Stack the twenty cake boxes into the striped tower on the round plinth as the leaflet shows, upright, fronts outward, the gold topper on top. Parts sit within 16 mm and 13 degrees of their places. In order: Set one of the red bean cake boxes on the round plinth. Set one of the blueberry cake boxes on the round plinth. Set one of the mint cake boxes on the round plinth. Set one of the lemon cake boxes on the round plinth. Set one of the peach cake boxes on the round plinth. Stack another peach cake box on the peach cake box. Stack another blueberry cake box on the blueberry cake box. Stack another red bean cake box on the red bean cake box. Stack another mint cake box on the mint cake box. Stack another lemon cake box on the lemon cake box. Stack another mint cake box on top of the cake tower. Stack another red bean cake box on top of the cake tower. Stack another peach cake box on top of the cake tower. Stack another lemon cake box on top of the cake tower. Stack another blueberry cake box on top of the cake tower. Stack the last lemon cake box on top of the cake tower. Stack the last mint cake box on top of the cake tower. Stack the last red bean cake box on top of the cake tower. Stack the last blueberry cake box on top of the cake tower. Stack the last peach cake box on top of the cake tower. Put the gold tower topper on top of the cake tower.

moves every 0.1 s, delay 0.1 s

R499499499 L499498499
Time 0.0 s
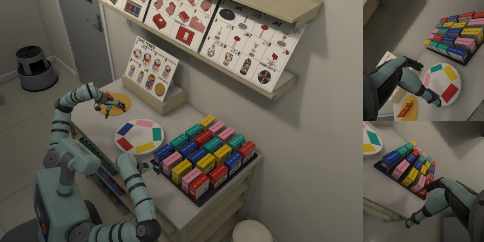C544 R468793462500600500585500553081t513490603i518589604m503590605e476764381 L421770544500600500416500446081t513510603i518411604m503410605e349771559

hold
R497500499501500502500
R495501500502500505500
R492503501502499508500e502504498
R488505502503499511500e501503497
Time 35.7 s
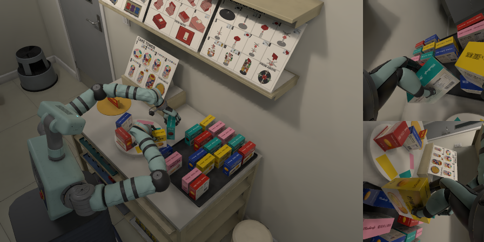C544 R467796537553583516471500596041t513512605i518565605m503566605e482762441 L486797563500600500400500502041t513489605i517436606m503435606e389752569

B498515551
L500498497 B499511538
B500507523
hold
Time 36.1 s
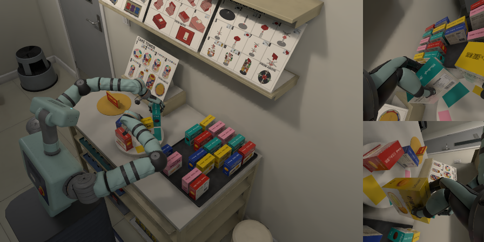C544 R452796554551583523459500591041t513512605i518565605m503566605e479762460 L469796581500600500401500490041t513489604i517436606m503435606e372752576

hold
hold
hold
hold
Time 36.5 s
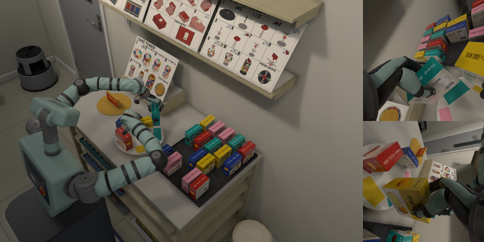C544 R453796553551583523459500591041t513512605i518565605m503566605e479762460 L469796581500600500401500490041t513489604i517436606m503435606e372752576

hold
hold
hold
R500505499500500501500 L499505498501500499500
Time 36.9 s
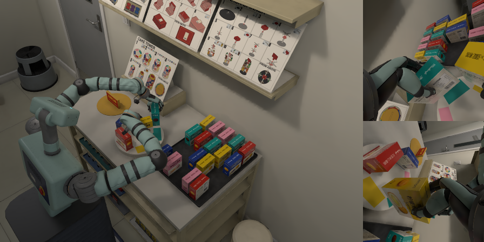C544 R453796553551583523459500591041t513512605i518565605m503566605e479762460 L469796581500600500401500490041t513489604i517436606m503435606e372752576

R499514499499499502500 L499514498502501498500
R499527499 L499526499
R499537500 L499537499501500499500t500487498i500508498m501506498
R499540500 L499540499
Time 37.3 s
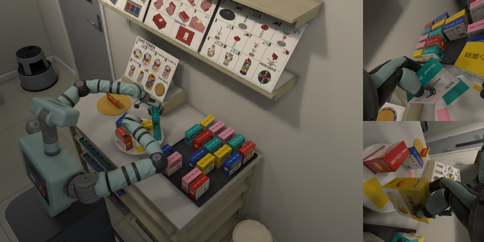C544 R453808553549584522459500591041t513512605i518565605m503566605e480769460 L469808581502600502401502490041t513489604i517436605m503436606e372757578

R499539499 L499538498
R499532498t499514498 L499531498t500484498i500508499
R499525498 L498524498t500482498i500509499e504514499
R499518499 L498517499t501481497m500506498e504510498
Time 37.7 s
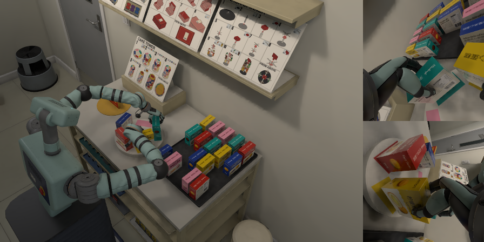C544 R453823553549584522459500591041t513512605i518565605m503566605e480780460 L469823581502600502401502490041t512489604i518436605m504436605e373765578

R499512499 L499512499t501482497i500510498m500507498e504509498
R498506499 L499506499t501484497e503507498
R499502499t501511499i500493499m500496499 L499502499t501488499i500508499m500505499e502504498
R499500499t500504500i500498500m500499500 L499499499t500496500i500502500m500502500
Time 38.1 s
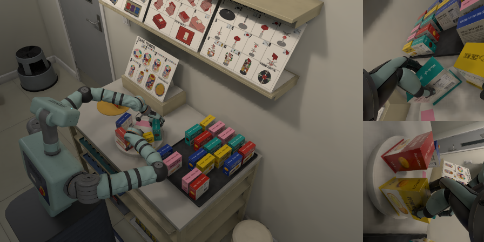C544 R453827553549584523459500591041t512512605i518565605m503566605e479782460 L469827581502600502401502490041t512489604i518436605m504436605e373766578

Rt500499500i500501500m500501500 L498500498t500501500i500499500m500499500
R499499499t500499500i500502500m500502500 Li500498500m500498500
Rt500499500i500502500m500502500 Lt500501500i500498500m500498500
Rt500498500i500502500m500503500 Lt500502500i500498500m500498500
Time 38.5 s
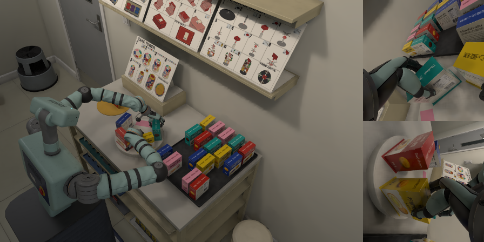C544 R453828553549584523459500591045t512510605i518567605m503568606e479783460 L469828581502600502401502490045t512491605i518434605m504433605e373767578

Rt500495500i500505500m500505500 L499498499t500505500i500493500m500494500
Rt501492500i500508500m500508500 Lt501507500i500491500m500492500
Rt501494500m500506500 Lt501505500m500493500
Li499496500
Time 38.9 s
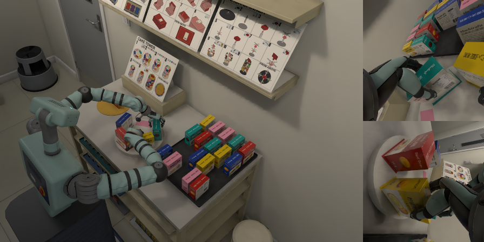C544 R453828553549584523459500591059t513503605i518574606m503575606e479783460 L469828581502600502401502490058t512497605i518425605m504426605e373767578

R498498500
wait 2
Rt500501500
hold
R500498499
R500496499 L499496499
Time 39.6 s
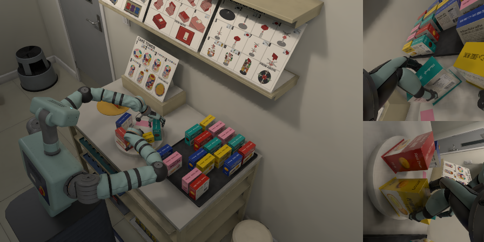C544 R453828554549584523459500591060t513503605i518575606m503576606e479783460 L469828581502600502401502490060t512497605i517424605m504425605e373767578

R499490499 L499489499
R498480499 L499479499
R499474499 L498474499
R499473499 L498474499
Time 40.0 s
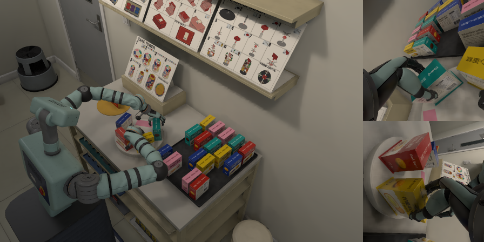C544 R453822553549584523459500591060t513503605i518575606m503576606e480778460 L469822581502600502401502490060t512497605i517424605m504425605e372763578

R499478500 L499478499
R499485500 L499485499
R500490499 L499491499
R500495499
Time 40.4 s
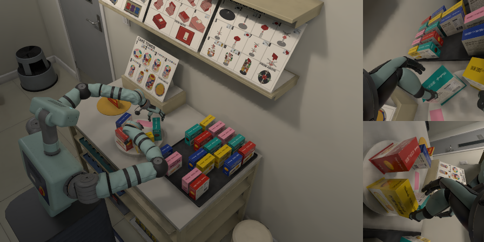C544 R453814554549584523459500591060t513503605i518575606m503576606e480773460 L469814581502600502401502490060t512497605i517424605m504425605e372760578

hold
hold
B500500502
B499498508
B498496517
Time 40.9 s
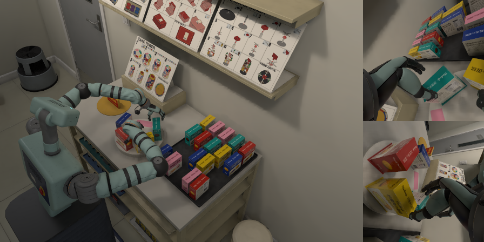C544 R452814554549584523458500591060t513503605i518575606m503576606e480773461 L469814581502600502401502490060t512497605i517424605m504425605e371760578

B498494527
B498492535
B497490543
B496489551
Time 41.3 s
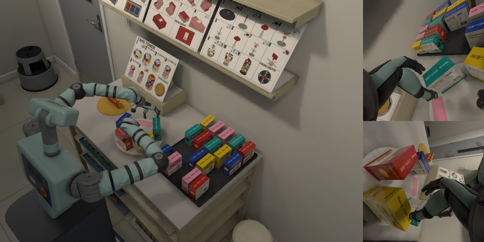C544 R445814560547584527450500587060t513503605i518575606m503576606e481773471 L458814588502600502402502481060t512497605i517424605m504425605e360760576

B496487558
B495486564
B495484569
B495483573
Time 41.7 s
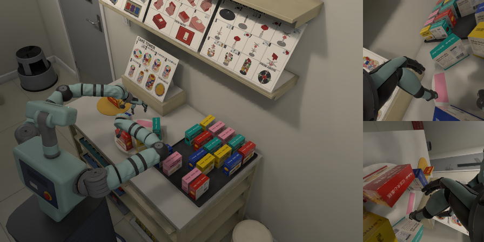C544 R430814568542584534437500578060t513503605i518575606m503576606e480773484 L439814598502600503406502466060t512497605i517424605m504425605e345760571

B495483576
B494482579
B494482581
B495482580
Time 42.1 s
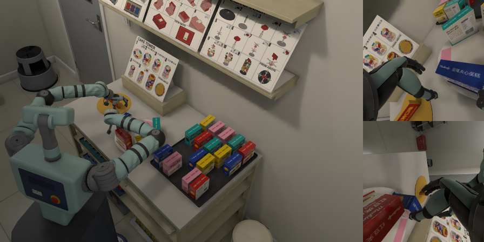C544 R404814576532584544419500559060t513503605i518575606m503576606e472773511 L404814608501600503418502442060t512497605i517424605m504425605e318760555

B495482579
B495482577
B495483574
B495484570
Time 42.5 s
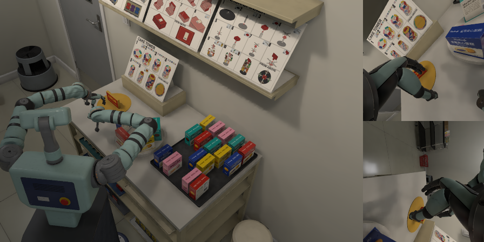C544 R378814577520584550407500538060t513503605i518575606m503576606e460773531 L372814608500600503435502424060t512497605i517424605m504425605e301760537

B495486565
B496487559
B496488552
B496490545
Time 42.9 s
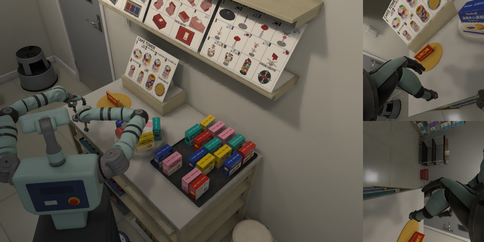C544 R358814574510584553402500519060t513503605i518575606m503576606e448773543 L345814603500600503450503413060t512497605i517424605m504425605e290760520

B497492537
B498493528
B499495520
B499498510
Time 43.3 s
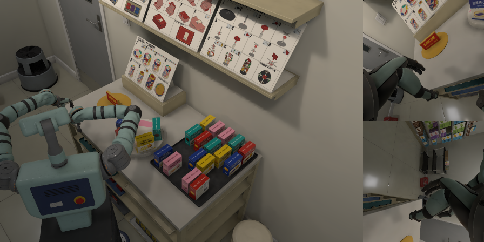C544 R348814570505584554400500509060t513503605i518575606m503576606e442773549 L332814598499600503460503408060t512497605i517424605m504425605e286760511

hold
hold
hold
hold
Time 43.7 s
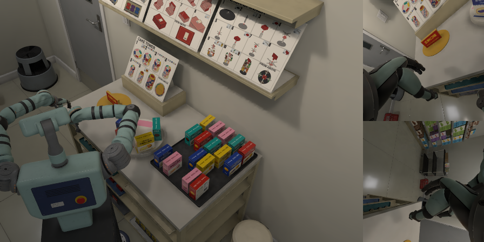C544 R347814570504584554400500507060t513503605i518575606m503576606e441773549 L331814597499600503461502408060t512497605i517424605m504425605e286760511

R509499499499504500500
R519499499497509500500
R534498498495517501500
R549498499493525502500
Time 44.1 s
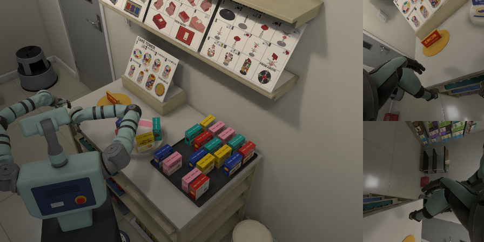C544 R353814570509586551402500517060t513503605i518575606m503576606e447772548 L331814598499600503461502408060t512497605i517424605m504425605e286760511

R559499499492530503500
R565499499491532504500
R567499499491533505500
R567499499492534506500
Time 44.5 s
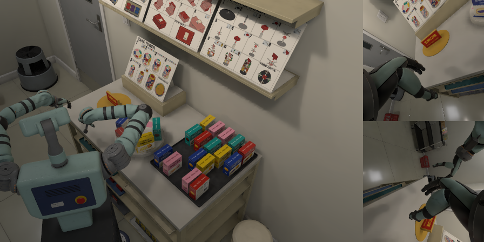C544 R379814570522592532419499559060t513503605i518576606m503576606e465768542 L331814597499600503461502408060t512497605i517424605m504425605e286760511

R567499499493533506500
R567499499494533507500
R568499499495534508500
R568500499496534508500
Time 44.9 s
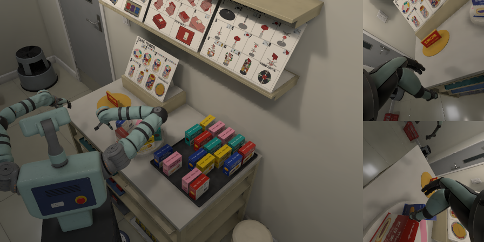C544 R409815569522597511457499590060t513503605i518576606m503576606e485762528 L331814598499600503461502408060t512497605i517424605m504425605e286760511

R568499499498533509500
R569499498499533509500
R569499497500533509500
R568499497501534509500
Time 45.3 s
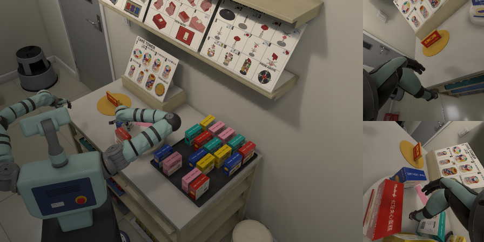C544 R439815569510600500506500600060t513503605i518576606m503576606e499755507 L331814597499600503461502408060t512497605i517424605m504425605e286760511

R568499497502534509500
R568499497504533508500
R567499497505533507500
R567499496506533507500e503492475
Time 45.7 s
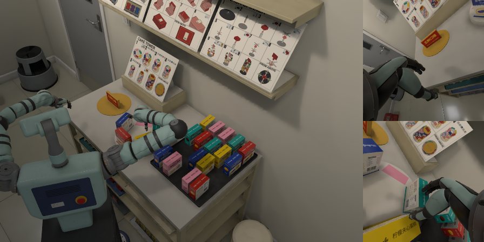C544 R465816569497600501549500587060t513503605i518576606m503576606e502749494 L331814597499600503461502408060t512497605i517424605m504425605e286760511

R567499496507533506500
R567500496508533505500
R567500495509533504500
R566499496509533503500
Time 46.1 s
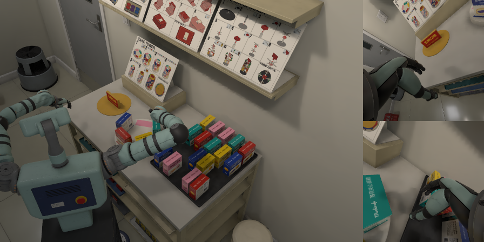C544 R498816568490598517588501547060t513503605i518576606m503576606e503744482 L331814597499600503461502408060t512497605i517424605m504425605e286760511

R565499496509533501500
R565500496510533500500
R564501496510533499500
R564500496510533498500
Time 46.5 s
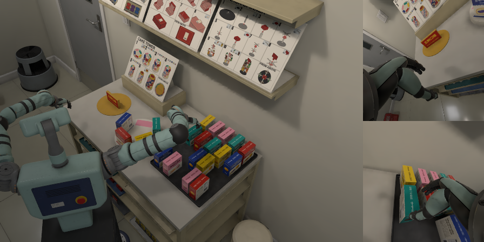C544 R528817568499594534600501499060t513503605i518576606m503576606e503745485 L331814597499600503461502408060t512497605i517424605m504425605e286760511

R563500497509532496500
R561500497509531495500
R554500498508529495500
R546500498506525495500
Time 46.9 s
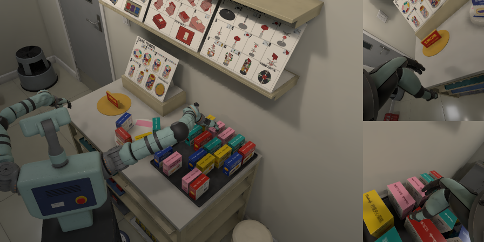C544 R556817567522588542588501453060t513503605i518576606m503576606e503753496 L331814598499600503461502408060t512497605i517424605m504425605e286760511

R537500498505520495500
R528500499504516496500
R518499500502510497500
R510499500501506497500
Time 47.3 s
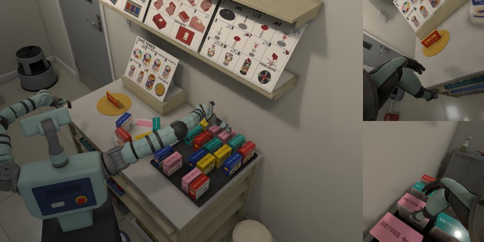C544 R572817567537584539571501430060t513503605i518576606m503576606e501761505 L331814598499600503461502408060t512497605i517424605m504425605e286760511

hold
R500499499
hold
R499498499500500500500
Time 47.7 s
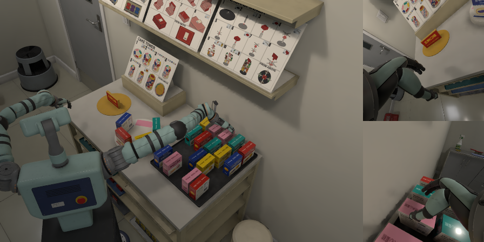C544 R575818567541583539569500427060t513503605i518576606m503576606e501763507 L331814597499600503461502408060t512497605i517424605m504425605e286760511

hold
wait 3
R498498498
R497498499
hold
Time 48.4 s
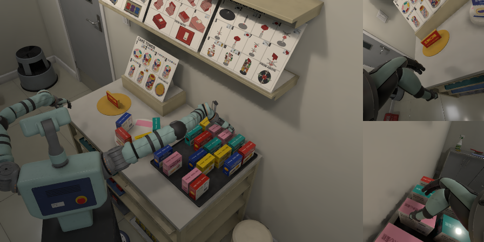C544 R574818567540583538569500427060t513503605i518576606m503576606e501763507 L331814597499600503461502408060t512497605i517424605m504425605e286760511

hold
hold
R499504498
R499511498
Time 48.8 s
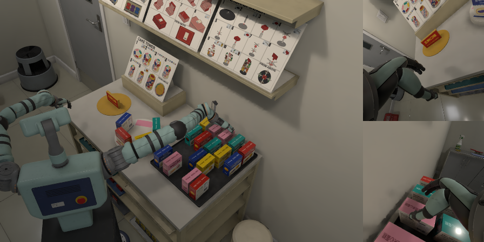C544 R574818568540583538569500427060t513503605i518576606m503576606e501763507 L331814598499600503461502408060t512497605i517424605m504425605e286760511

R499520498e496510510
R499527498t500502500i500498500m500497500
R498525499t500507500i500492500m500492500
R499519498t500511500i500489500m500488500
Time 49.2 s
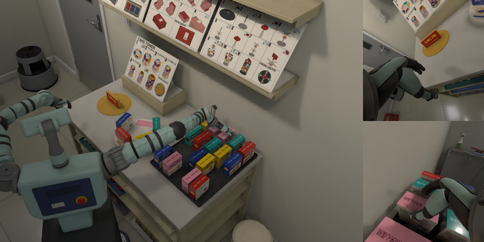C544 R574829568540583538569500427058t513504605i518575606m503574606e500768510 L331814598499600503461502408060t512497605i517424605m504425605e286761511

R499514498t500502500i500497500m500499500
R499507498t500507499i500496499m500497499
Rt501517497i499490498m500495498
R499499498t502529493i499482496m501489497
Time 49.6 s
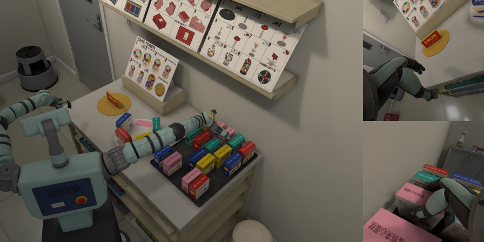C544 R574834567540583538569500427044t513511605i518567605m503568605e499771512 L331814597499600503461502408060t512497605i517424605m504425605e286760511

Rt502528493i499482497
Rt502529492i500480496m500488498
Rt501526494i500482497
R499496499t501524494i500485497m500491498
R499491499t501520496i499488498m500493499
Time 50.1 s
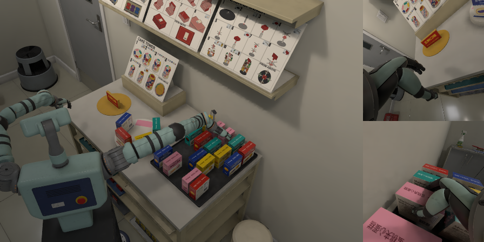C544 R574835567540583538569500427039t513513604i518565605m503565605e499771511 L331814597499600503461502408060t512497605i517424605m504425605e286760511

R499478498t501516497i499490499m500494499
R498463498t501513498i500492499m500495499
R499449498t500511498i500494499m500496499
R498442498t500510499i500494499
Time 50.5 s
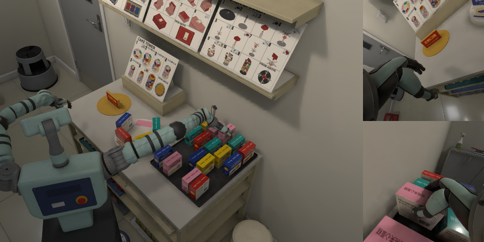C544 R574820567541583538569500427041t513512604i518565605m503566605e500763507 L331814598499600503461502408060t512497605i517424605m504425605e286760511

R494446499500497500500
R489454501500493500500t501514498i500492499m501494499
R477464503500484500500t501517497i500490499
R463473504501475500500t501518497m500493499
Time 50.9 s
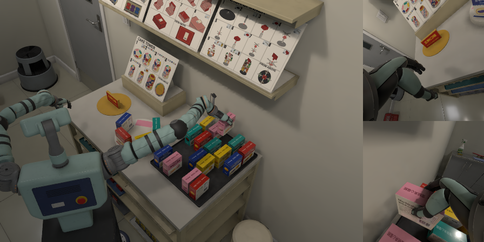C544 R569801568535583543577500437041t513512604i518565605m503566605e502753497 L331814598499600503461502408060t512497605i517424605m504425605e286761511

R451483505501467500500
R444491506500462500500t501517497
R442496508500461501500
R442499509500461501500t501515498m501494499
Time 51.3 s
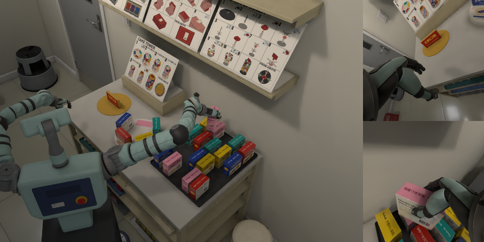C544 R545796572509583555599499485040t513513604i518565606m503566606e503744479 L331814597499600503461502408060t512497605i517424605m504425605e286761511

R442499509500460501500t501514498i500491499e501496477
R443499509500460501500
R444499509500461501500t501514498i500492499
R446499509500463502500t501513498m500495498
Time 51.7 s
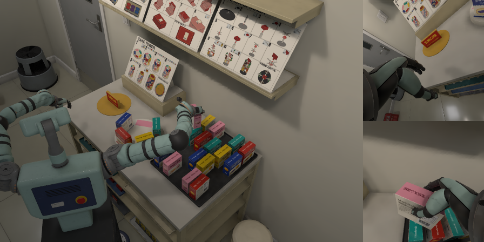C544 R519796576478583550591499542041t513512604i518565606m504566606e503743471 L331814597499600503461502408060t512497605i517424605m504425605e286760511

R452498509500467502500
R459498508501472501500
R467498506501478501500t502514498
R475498503500483501500t502515498i499491498m500494499
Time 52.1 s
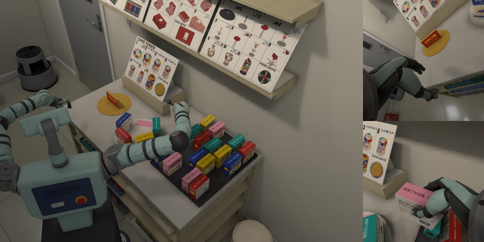C544 R501796579458583537566500575041t513512604i518565606m504566605e504744472 L331814598499600503461502408060t512497605i517424605m504425605e286760511

R484498502500489501500
R491498501500494500500t501516497
hold
R498498499t501517497i500490499
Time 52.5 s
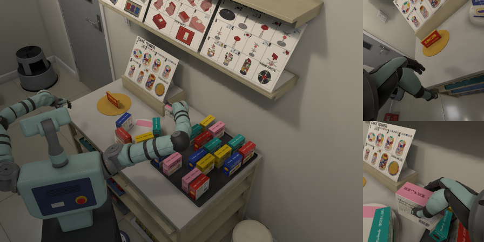C544 R496796580454583531557500582041t513512604i517565605m503566605e504746473 L331814597499600503461502408060t512497605i517424605m504425605e286760511

R499498498501500501500m500494499
R499498498
R499498499500500500500
R499498499
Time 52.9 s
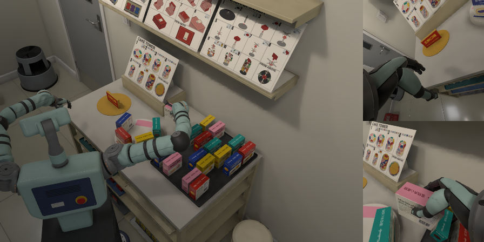C544 R496796580454583532557500582041t513513604i518565606m503566605e504746473 L331814597499600503461502408060t512497605i517424605m504425605e286760511

Rt501515498 B500500501
B498498509
B494495523
Ri500491499 B491493539
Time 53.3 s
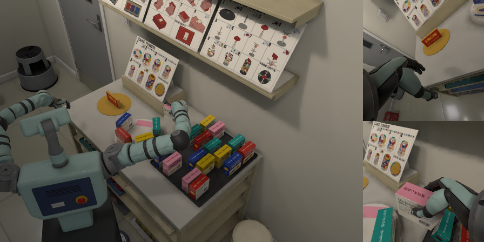C544 R492796583453583530554500584041t513512605i518565606m503565605e504746476 L327814595499600503464502407060t512497605i517424605m504425605e285760507

B488490552
Rt500514498i500492499m500495499 B485488561
B484487566
B484487567
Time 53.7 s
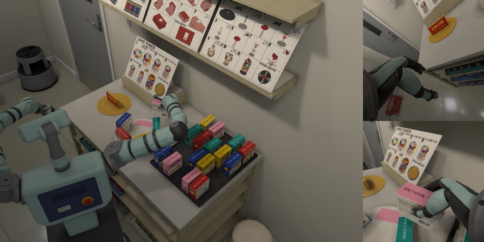C544 R475796594449583523541500591041t513512605i518565606m503566605e503746488 L309814581499600503478502402060t512497605i517424605m504425605e282760491

B485488563
B487489555
B490491543
B494495528
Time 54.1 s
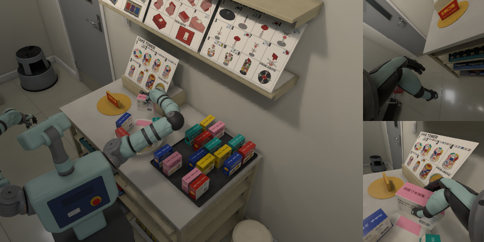C544 R450796604445583512522500598041t513512605i518565606m503566605e497746508 L290814559498600503498502400060t512497605i517424605m504425605e281760462

B498498512
hold
hold
hold
